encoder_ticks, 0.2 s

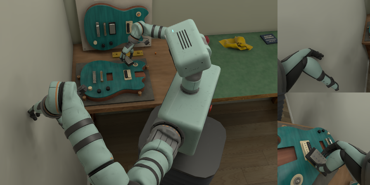R joints 21 66 -19 80 -102 81 95, 441 -423 117, -1 -1 -100, 51 86 -1, 31, tips 13 18 104, 17 60 105, 3 62 105. L joints 17 123 21 108 144 -94 61, 348 343 544, 0 0 -100, -100 0 0, 81, tips 13 10 103, 18 -89 104, 4 -90 105. Torso joints 396. Base. Camera -67 665 1223, 24 -60 -76, -92 -39 2
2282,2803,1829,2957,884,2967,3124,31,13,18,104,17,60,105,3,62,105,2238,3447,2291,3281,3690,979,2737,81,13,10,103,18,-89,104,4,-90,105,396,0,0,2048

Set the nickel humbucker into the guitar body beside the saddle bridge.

2305,2763,1818,3010,800,2893,3335,16,14,40,97,17,44,100,3,53,103,2239,3447,2290,3281,3690,978,2737,81,13,10,103,18,-89,104,3,-90,105,396,0,0,2048
